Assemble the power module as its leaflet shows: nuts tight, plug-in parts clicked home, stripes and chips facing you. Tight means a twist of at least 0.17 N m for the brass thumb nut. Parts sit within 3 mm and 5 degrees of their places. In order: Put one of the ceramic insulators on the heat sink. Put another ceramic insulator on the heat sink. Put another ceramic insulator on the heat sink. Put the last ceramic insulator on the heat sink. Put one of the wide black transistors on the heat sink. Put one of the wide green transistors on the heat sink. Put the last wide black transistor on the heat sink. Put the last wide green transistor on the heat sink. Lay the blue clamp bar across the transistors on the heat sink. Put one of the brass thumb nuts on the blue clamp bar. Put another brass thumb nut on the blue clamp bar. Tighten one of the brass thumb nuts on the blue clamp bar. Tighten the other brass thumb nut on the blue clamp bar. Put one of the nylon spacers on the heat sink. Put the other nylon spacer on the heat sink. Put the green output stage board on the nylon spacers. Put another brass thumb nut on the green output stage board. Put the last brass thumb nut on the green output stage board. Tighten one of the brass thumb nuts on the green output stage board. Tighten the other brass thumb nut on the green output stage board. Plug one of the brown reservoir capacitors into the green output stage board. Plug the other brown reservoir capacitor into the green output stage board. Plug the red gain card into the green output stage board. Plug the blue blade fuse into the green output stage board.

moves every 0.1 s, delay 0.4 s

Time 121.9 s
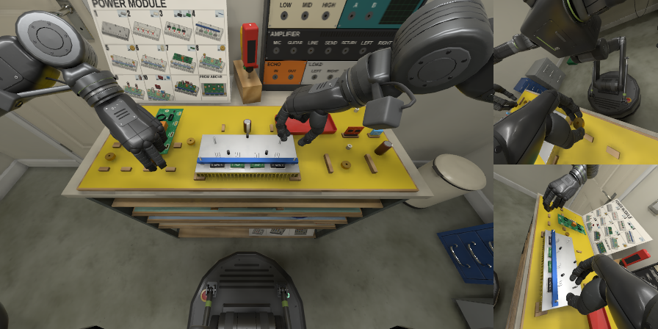C558 R529568313499600501412499547022t515528624i524565625m507566626r490540566l479539560e622528270 L449576304500600501423499564017t515470624i524438625m507437625r490458556l478458551e379542270 E500545

R536495502499458499500 L556499503501469499500t502487496m500506498e521479517
R535495502500459499500e488497516 L555499503501470499500e527475518
R536496503500459498500e486495517 L556500503501470499500i498508498e532471521
R534496503500460498500e486494516 L555499504501470499500e541466520
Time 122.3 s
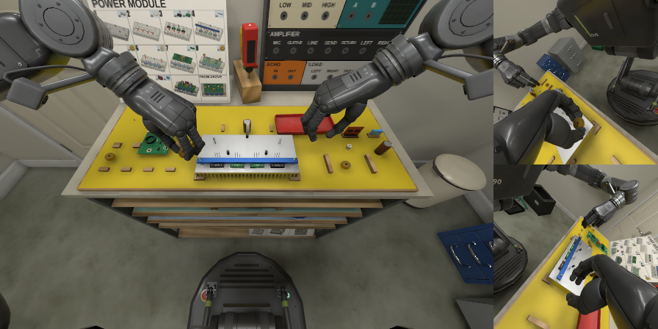C558 R545567315499600501400499492022t515528624i524565625m507566626r490540566l479539560e624538270 L470571305499600500405499530017t515469624i524438625m506437625r490457556l478458551e384536276 E500545

R528498501500467498500e488496513 L555499503501469499500e549462517
R520501501500476498500e492489507 L556499503501469499500e558460515
R510501500500487498500e495488503 L555501503501470499500
R503499499500495498500e496492503 L553505503501471500500
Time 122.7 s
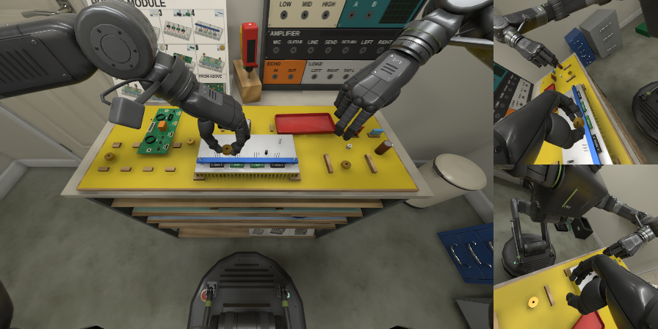C558 R560565316498600501422499437022t515528624i524565625m507566626r490540566l479539560e621538275 L493570307499600499401499486016t515469624i524438625m506437625r490457556l478458551e395525284 E500545

L545512503501475500500
L534518503502481500500
L519519502501488499500
L506515500
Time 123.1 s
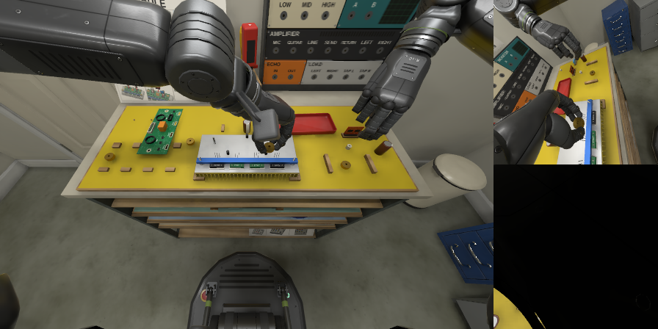C558 R569566317498600500449499414022t515528624i524565625m507566626r490540566l479539560e618535277 L517571309499600499416499445016t515469624i524438626m506437625r490457556l478458551e418509291 E500545

L499508499
hold
hold
R500499499
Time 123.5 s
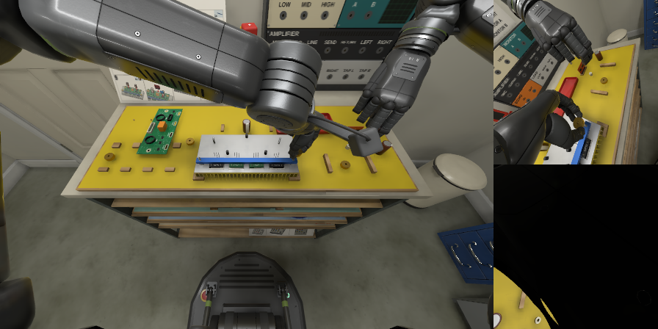C558 R569566317500600500450500414022t515528624i524565625m507566626r490540566l479539560e617534278 L531577310499600499435499424016t515469624i524438626m506437625r490457556l478458551e439505293 E500545

hold
hold
R498499499 L498499500
L497499500
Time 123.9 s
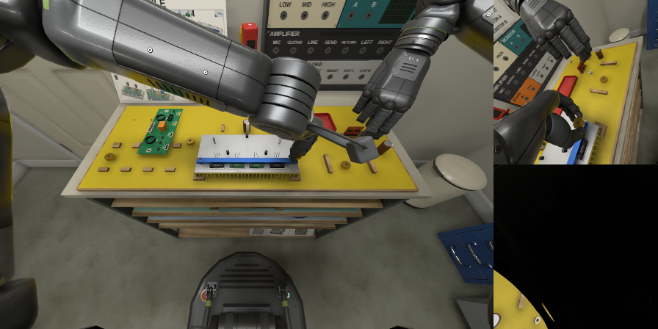C558 R569566317500600500450500414022t515528624i524565625m507566626r490540566l479539560e617534278 L532580310500600499435500424016t515469624i524438626m506437625r490457556l478458551e440506294 E500545

R498498499
Lt500488497
hold
hold
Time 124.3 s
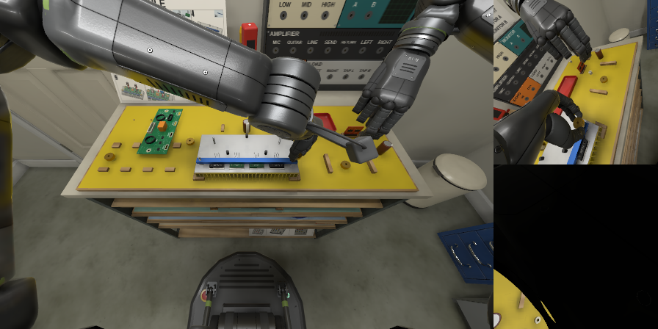C558 R569566317500600500450500414022t515528624i524565625m507566626r490540566l479539560e617534278 L532580310500600500435500424016t515469624i524438626m506437625r490457556l478458551e440506294 E500545

L499499499500500499500
L498500499t502491498i499505498m500503499
L498500499500500499500
L499501499
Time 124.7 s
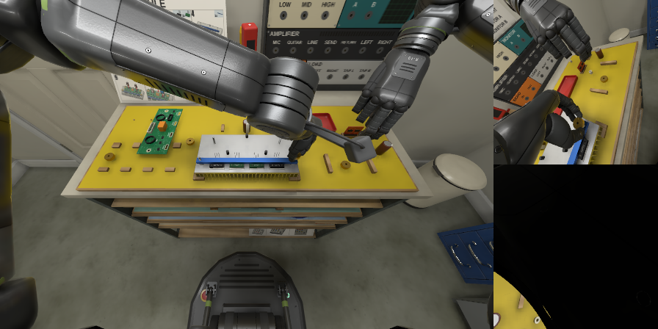C558 R569565317500600500450500414022t515528624i524565625m507566626r490540566l479539560e617534278 L531580310500600500435500424017t515469624i524439626m506437625r490457556l478458551e439506294 E500545

L499501499
L499501499
L499501499
L499501499
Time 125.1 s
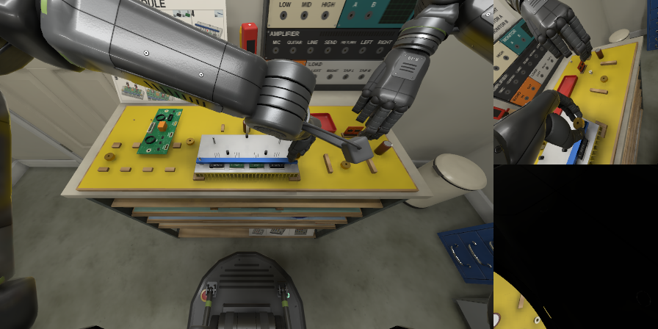C558 R569565317500600500450500414022t515528624i524565625m507566626r490540566l479539560e617534278 L531580310501600499435500424017t515470624i524439625m506437625r490457556l478458551e439507294 E500545

L499501499
hold
hold
hold
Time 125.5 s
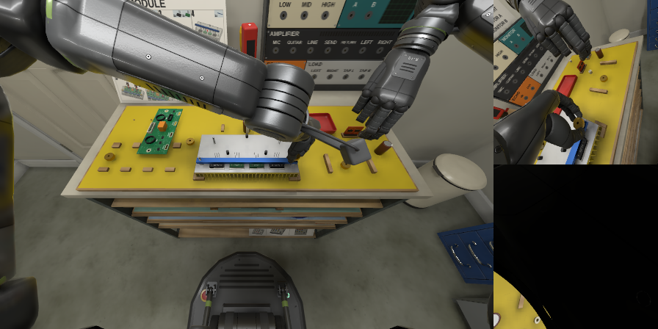C558 R569565317500600500450500414022t515528624i524565625m507566626r490540566l479539560e617534278 L531581310501600499435500424017t515470624i524438625m506437625r490457556l478458551e439507295 E500545

hold
hold
hold
hold
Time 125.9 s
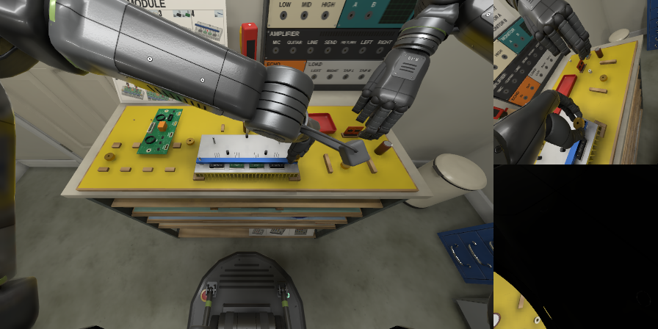C558 R569565317500600500450500414022t515528624i524565625m507566626r490540566l479539560e617534278 L531582310501600499435500424017t515470624i524438625m506437625r490457556l478458551e439508295 E500545

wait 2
L499500499
L499502499
L499503499
hold
L499500499
hold
Lt500490497i499506498m500504498
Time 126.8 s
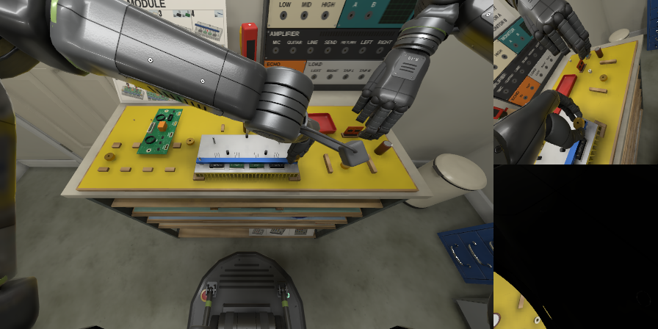C558 R569565317500600500450500414022t515528624i524565625m507566626r490540566l479539560e617534278 L531582310501600499435500424017t515470624i524438625m506437625r490457556l478458551e439508295 E500545

Lt500489497i499507498
Lt500487496m500505498
Lt501487496
hold
Li498508498
R499499499
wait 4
R489497499t500494500i500506500m500505499 Lt500493498i499504499m500503499
R477498499 Lt500501500i500501500m500501500
R463505499m500505500 Li500499500m500499500
R458513499e484501516 Lt500501500i500498500m500498500
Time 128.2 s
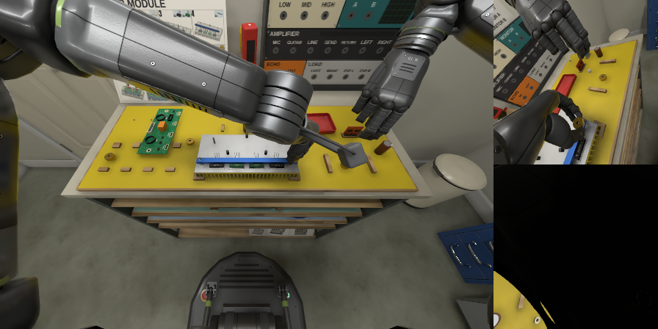C558 R569566317500600500450500414022t515528624i524565625m507566626r490540566l479539560e617534278 L531583310501600499435500424017t515469624i523439626m506437624r490457556l478458551e439508295 E500545

R467517499 Lt500502500i500498500m500497500
R481517499 Lt500503500i500497500m500497500
R493511499 Lt500506500i500491499m500494500r500501502l500502503
L500498499i500491499r500502506
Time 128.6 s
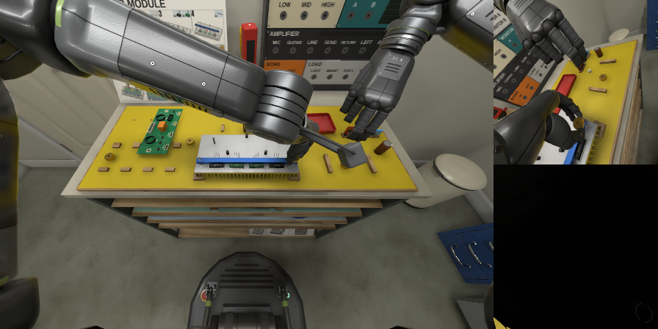C558 R563566317500600500450500414032t515523624i524571625m507570625r490540566l479539560e614534281 L531583310501600499435500424019t515471624i524438626m506437625r490457556l478458551e439508295 E500545

Lr500501505l501502506
Lr500501503l501500504
Lr500500502l501500502
L500496499r500500502l500500502
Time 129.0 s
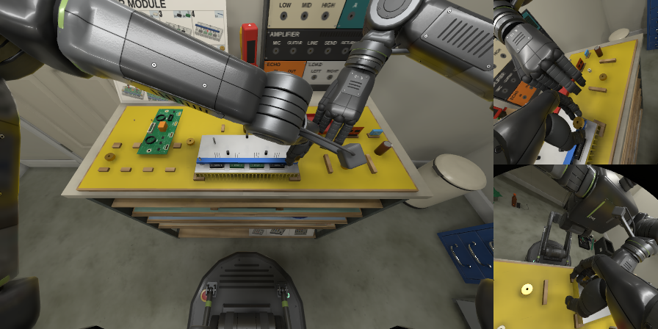C558 R551573317500600500450500414034t515523624i524571625m507572625r490540566l479539560e610536285 L531583310501600499435500424027t515474624i524433626m506432625r490457557l478458551e439508295 E500545

L500492499i500500501r500500502
R499499498r500501501 L498486500500499500500i500501500r500500502l500500502
L490478503500497500500i500501500r500500502
L480472506500495500500i500501500m500500501e481485488
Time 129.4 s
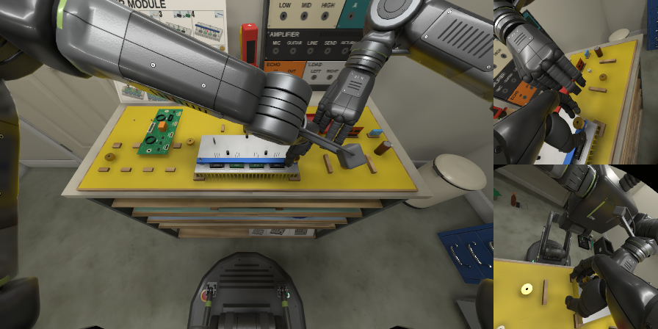C558 R551573317500600500450500414034t515523624i524571625m507572625r490540566l479539560e611536285 L531583310501600499435501424035t515477624i524427625m506429625r490459562l479460556e439508295 E500545

L466477510500491501500l501501501
L455486513500488501500i500501500r500501501
L449494514500487501500
L447497516500486501500e462499486
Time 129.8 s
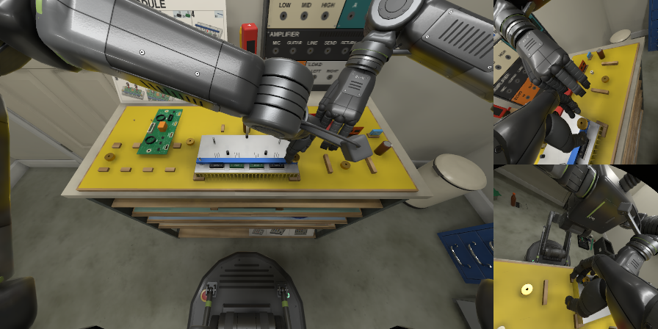C558 R551573317499600500450499414034t515523624i524571625m507572625r490540566l479539560e611536284 L530578311502600499437501422034t515478624i524428625m506429625r490459564l478460558e437506294 E500545

L448499516500486501500
L449499515500486500500
L449499515500486501500
L447499516500486501500e468506483
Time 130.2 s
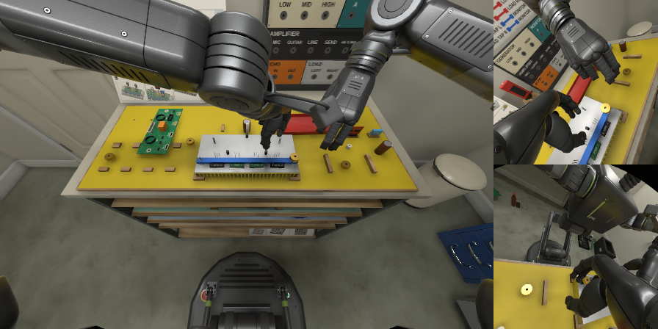C558 R551573317500600500450500414034t515523624i524571625m507572625r490541567l479539560e611536285 L513571316501600500450500414034t515478624i524429625m506429626r490460566l479461560e423503288 E500545

L448499516500486501500e470506482
L449500515500486501500e470508482
L451505515500486501500e474511485
L453512515501487501500e477514488
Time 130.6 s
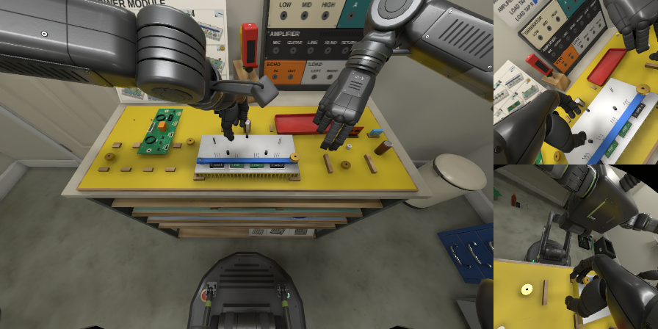C558 R551573317500600500450500414034t515523624i524571625m507572625r490541567l479539560e611536285 L492571323501600500468500405034t515478624i524429625m506429626r490460566l479461560e407505282 E500545

L462525512501490501500e483517495
L473535507500493501500e489517501
L486533503500496500500
L496524501
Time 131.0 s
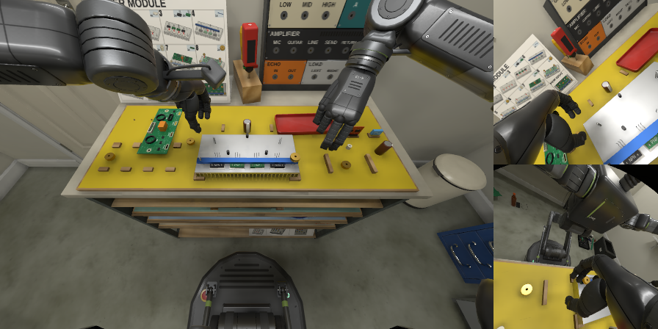C558 R551573317500600500450500414034t515523624i524571625m507572625r490541567l479539560e611536285 L473572329500600500486500401034t515478624i524429625m506429626r490460566l479461560e395508274 E500545

L500513499
hold
hold
hold
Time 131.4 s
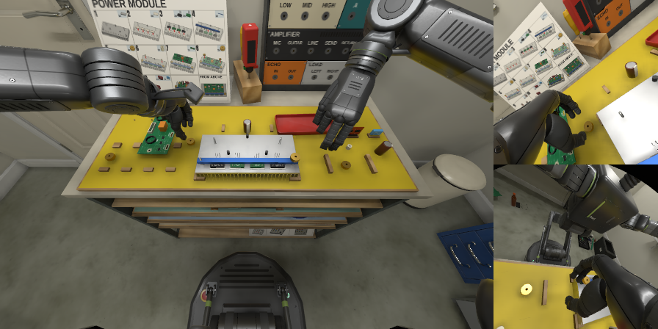C558 R551573317500600500450500414034t515523624i524571625m507572625r490541567l479539560e611536285 L458585334500600500499500400034t515478624i524429625m506429626r490460566l479461560e389515273 E500545

hold
hold
hold
R501499499 L501499499
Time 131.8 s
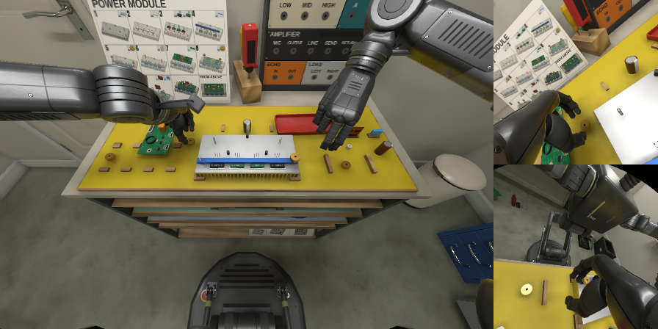C558 R551573317500600500450500414034t515523624i524571625m507572625r490541567l479539560e611536285 L458588334500600500500500400034t515478624i524429625m506429626r490460566l479461560e389517274 E500545

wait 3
L500505499
L500510499
L500514499
L500513499
L500509499
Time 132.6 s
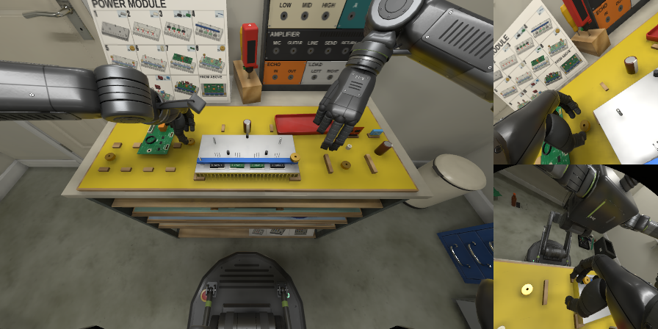C558 R552573317500600500450500414034t515523624i524571625m507572625r490541567l479539560e611536285 L458588334500600500500500400034t515478624i524429625m506429626r490460566l479461560e389517275 E500545

L500505499
R500499499
hold
hold
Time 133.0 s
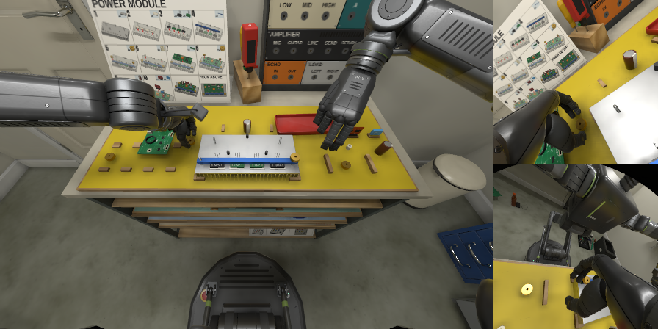C558 R552573317500600500450500414034t515523624i524571625m507572625r490541567l479539560e611536284 L458594334500600500500500400034t515478624i524429625m506429626r490460566l479461560e390520276 E500545

R499494499 Lt500495500i500505500m500506500
R496489498
R484489494 Li500505500m500506499
R471495489e488495509 Lt500496500i500505500m500506499
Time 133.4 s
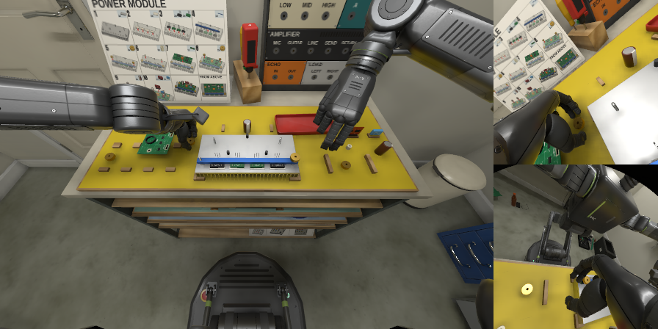C558 R552573317500600500450500414034t515523624i524571625m507572625r490541567l479539560e611536285 L458595334500600500500500400034t515478624i524429625m506429626r490460566l479461560e390521277 E500545

R460502486e484496512 Lt500496500i500505500m500505500
R458507485e483499513 Lt500496500i500505500m500505500
R468512488e486502511 Lt500501500i500505500m500499500
R483514494 Lt500496499i500502499m500502499
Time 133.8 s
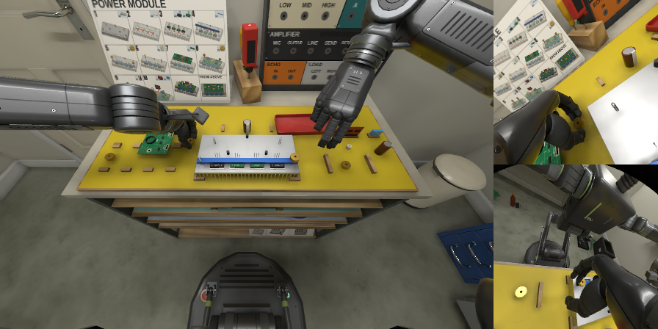C558 R547570315500600500450500414034t515523624i524571625m507572625r490541567l479539560e610535285 L458595334500600500500500400023t515473624i524434625m506435625r490460566l479461560e390521277 E500545

R494509497 Lt501490497i499503498m500505497r500499498l500499498
Lt501488497r500500497l501500497
L500495499i499504499m500505498r500500497
L500491499r500500497l501500497
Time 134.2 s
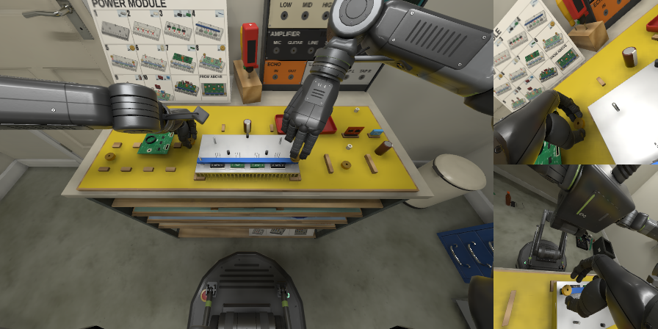C558 R533574310501600500450500414034t515523624i524571625m507572625r490541567l479539560e604534290 L458595334500600500500500400020t515473625i524438626m506437626r490460566l479461560e390520277 E500545

L500485499r500500497e502490496
L500479499r500500497l500500498
L502466497500502500500r500500497l500500498
L505455492500505500500
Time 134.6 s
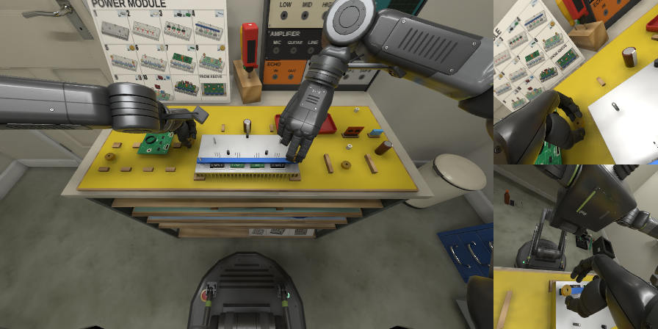C558 R532575310500600500450500414034t515523624i524571625m507572625r490541567l479539560e603535291 L458594334500600500500500400018t515470624i524438625m506438625r490460563l479461557e390520277 E500545

L511455481500511501500i499505498r500499497l500499498
L517464469500518501500e494488483
L522479460500525500500e491495484
L525494456500528500500t501488497i499505499m500506498r500499499l500499499e491501489
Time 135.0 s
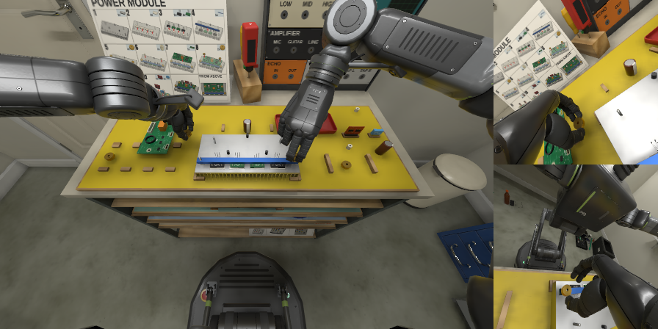C558 R532575310500600500450500414034t515523624i524571625m507572625r490541567l479539560e603535290 L459583333500600500498500400018t515470624i524438625m506438625r490460559l479461554e389516273 E500545

L521510462499524500500t501487497i499506499m500507498e493507497
L516520472499517500500t501486496i499507498r499499499l500499499e495509503
L509520485499510499500r499499499l500499499e498509505
L503515494
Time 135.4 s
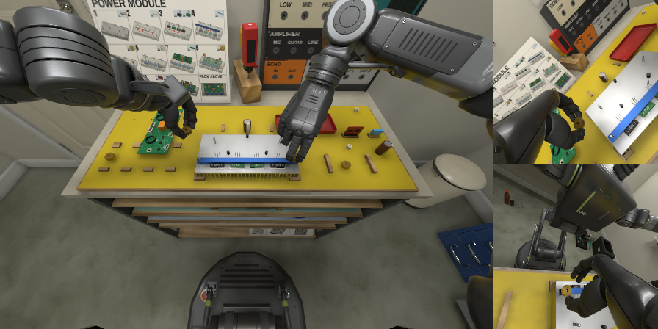C558 R532575310500600500450500414034t515523624i524571625m507572625r490541567l479539560e603535291 L466571320499600501470501405018t515470624i523438625m506438625r490459557l479460552e386511266 E500545

L500507498m499507497r500499499
Lt501489497i499505498m499506497
Lt501491498i499504499m500505498
hold
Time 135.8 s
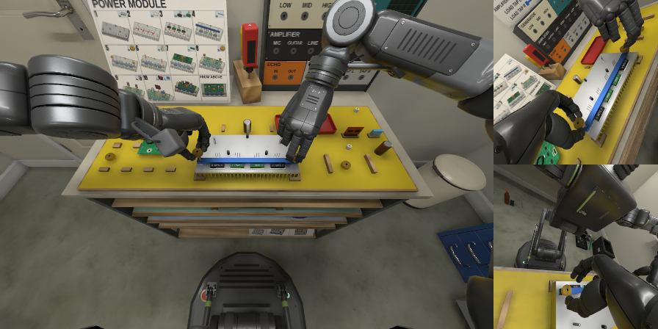C558 R532576310500600500450500414034t515523624i524571625m507572625r490541567l479539560e603535291 L472578310500600500450500414017t515470624i524438625m506438626r490458556l478458551e385514267 E500545

hold
L501500500502499501500t500490497
L501500500502499502500
L501501500502500502500
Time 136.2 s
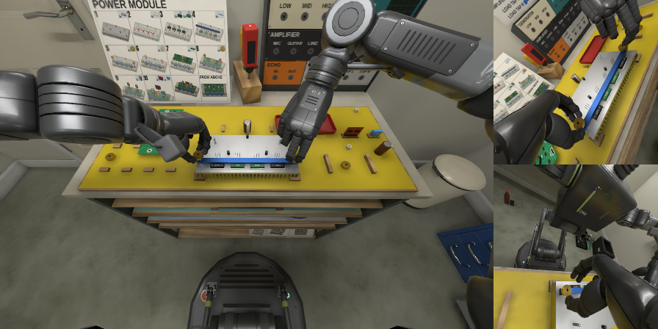C558 R532576310500600500450500414034t515523624i524571625m507572625r490541567l479539560e603535291 L472580310500600500450500414018t515470624i523438625m506438625r490457556l478458551e384515267 E500545

Li500505498
L500501499t500489497
L500501499m500506497
L500502499i499505499
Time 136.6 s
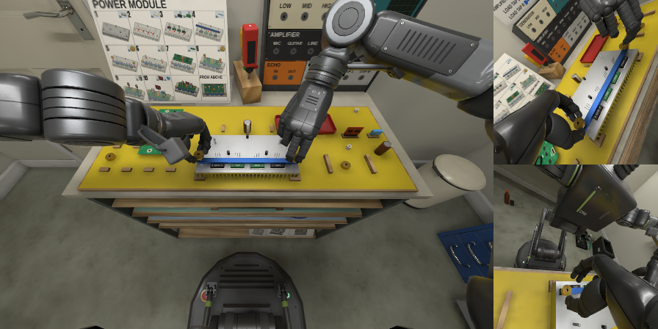C558 R532576310500600500450500414034t515523624i524571625m507572625r490541567l479539560e603535291 L472580310498600502450501413018t515470624i523438625m506438625r490457556l478458551e385515268 E500545

L500502499
Lt501488497m499506498
hold
Lt501487497
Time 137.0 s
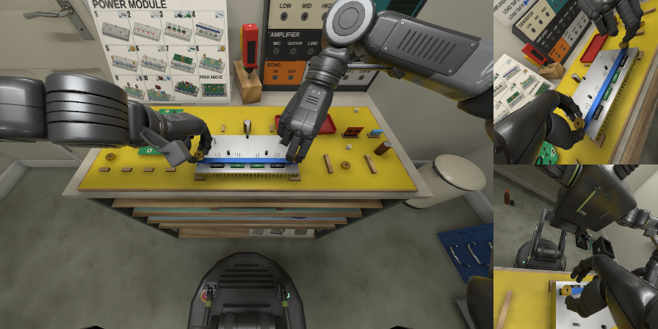C558 R532576310500600500450500414034t515523624i524571625m507572625r490541567l479539560e603535291 L472581311498600503450501413017t515470624i524438625m507438625r490457556l478458551e385515268 E500545

Li499506498
Lt501487496m500507497
L500501499
L500502499
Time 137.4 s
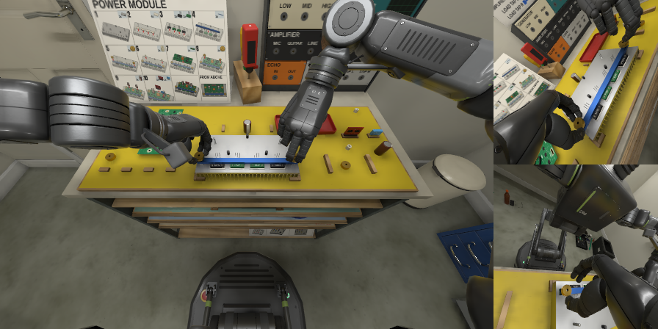C558 R532576310500600500450500414034t515523624i524571625m507572625r490541567l479539560e603535291 L472582311498600502450501413017t515470624i524438625m506438625r490457556l478458551e385515269 E500545

L500503499
hold
hold
L500500500
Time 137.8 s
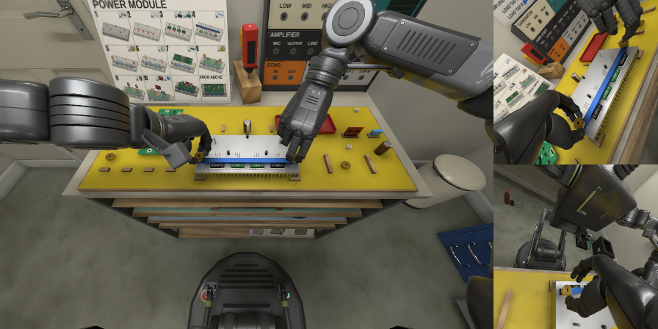C558 R532576310500600500450500414034t515523624i524571625m507572625r490541567l479539560e603535291 L472582311498600502450501413017t515470624i524438625m506438625r490457556l478458551e385515269 E500545

hold
hold
hold
hold
hold
hold
hold
hold
Lt502486496
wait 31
Lt500485496m500506498
hold
hold
hold
R500505499
R500511500
R501514500
R501512499
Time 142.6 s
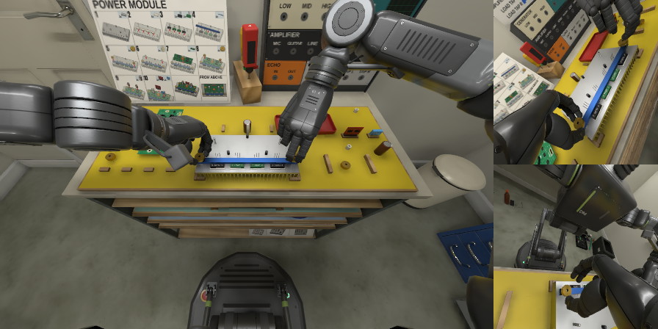C558 R532576310500600500450500414034t515523624i524571625m507572625r490541567l479539560e603535291 L472583311498600502450501413017t515471624i524439625m507439625r490457556l478458551e385516269 E500545

R500509499
R500506499
hold
hold
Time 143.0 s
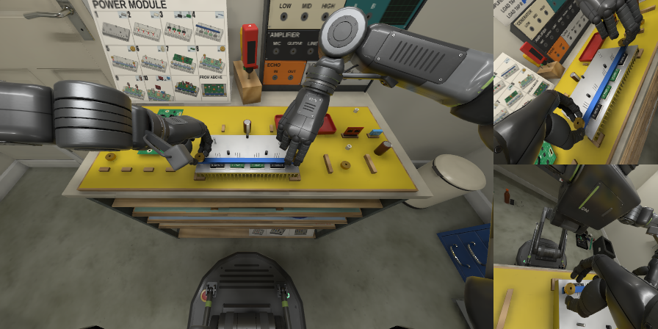C558 R532580311500600500450500414034t515523624i524571625m507572625r490541567l479539560e603537291 L472583311498600502450501413017t515471624i524439625m507439625r490457556l478458551e385516269 E500545

R500499500
hold
hold
R500499499500501500500t500504500i500496500m500495500 L500500499499501499500t502486496
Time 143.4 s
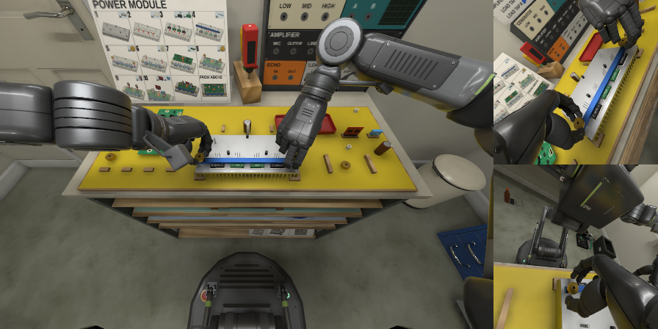C558 R532583311500600500450500414034t515523624i524571625m507572625r490541567l479539560e604539291 L472583311498600502450501413017t515471624i524439625m507439625r490457556l478458551e385516269 E500545

R500499499500502500500i500495500 L500500500499502499500
R500499499500502500500t500504500i500495500m500495500 L500500500499502499500t502487497i499505499m499505498
R500499499500502500500t500503500i500495500m500495500 L500500499499502499500
R501500499500502500500t500503500i500495500m500495500 L500500499499502499500t501488497
R501500499500505500500t500503500i500495500m500495500 L500500500500505499500
R501499499500517500500t500504500i500495500m500499500 L500500500500517500500
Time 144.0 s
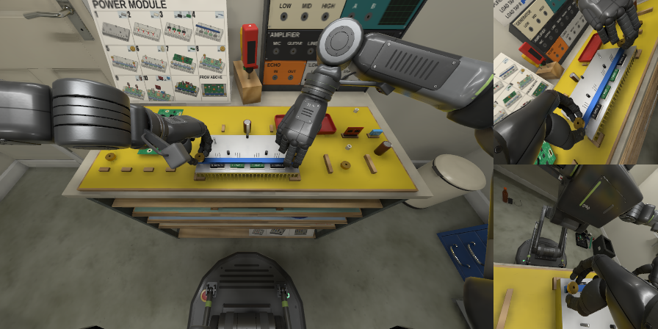C558 R532583311500600500448500414027t515526624i524568625m507567625r490541567l479539560e604539291 L472583311499600501449501414017t515471624i524439625m507439625r490457556l478458551e385516269 E500545

R500499499500529500500t500501500i500497500e520497484 L500500499500529500500t500488497m500504499
R501499499500535500500t501503499i499499499m500497498r500500499l500500499 L501500499500535500500
R500499499501537500500t502507498i499497499m499494498r500500497l500500498 L501500499500538500500e492527504
R500499499501538501500t502511497i499495498m499493497l501500497 L501500500500539500500e494535511
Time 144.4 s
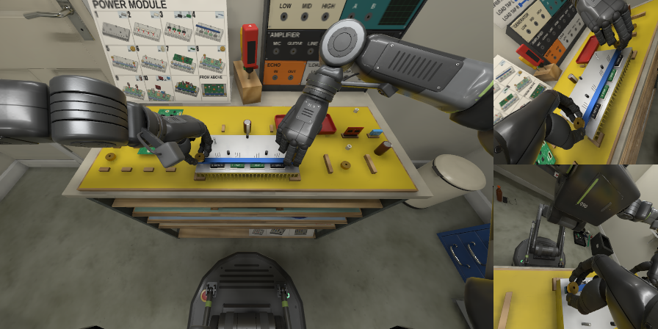C558 R532583310500600500442500418019t515528624i524562626m507563626r490541567l479539560e605539290 L472583311500600501443501418017t516471624i524438625m506439625r490457556l478458551e384518268 E500545

R500499499500540501500r500500497 L500501500500541500500e500540517
R501499499500545500500t501507499i499496499m500495499r500500497l501501497 L500501499500545500500e507536522
R500499499500547500500t501508498r500500497e518484473 L500500499499548499500
R500499499501545501500t501508498i499495499m500494498r500500497l500500498 L500500499499546499500
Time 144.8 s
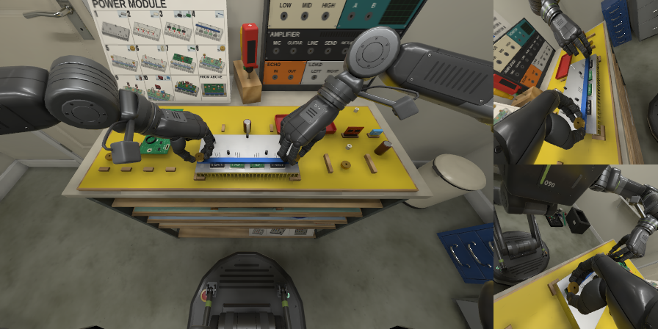C558 R532583310501600500410501456018t515529624i524561625m506563625r490541565l479539558e614538282 L472583311499600501410500456017t516471624i524438625m506439625r490457556l478458551e380524267 E500545

R500499499501541500500t501510497i499494498r500500497l500500498 L501500499500542500500
R500499499500540500500m500493497l500500498e500483492 L501501499500541500500
R500499499500540500500r500501497l500501498 L500501499500541500500t499489497e528503526
R500499499500540500500l500501498e491480504 L500500499500540500500
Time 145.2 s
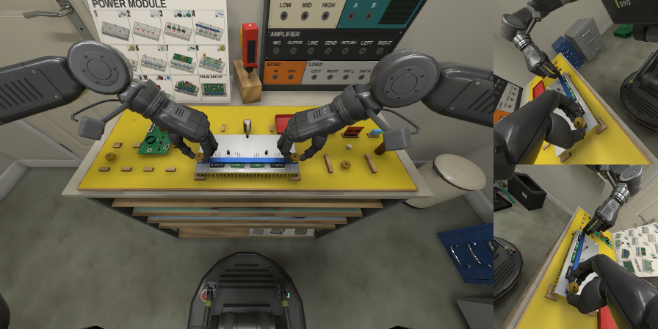C558 R532583310500600500402500520017t515530624i524561625m506563626r490540561l479540555e623534271 L472582311500600500402500519017t516470624i524438626m506439625r490457556l478458551e383537275 E500545

R500499499500542500500 L500500499500542500500e531498523
R500499499500544500500r499501499l500501499 L500500499500544500500e534496523
R500499499500547500500 L500500499500547501500
R499499499500550500500e456473532 L500501498500551501500e537494520
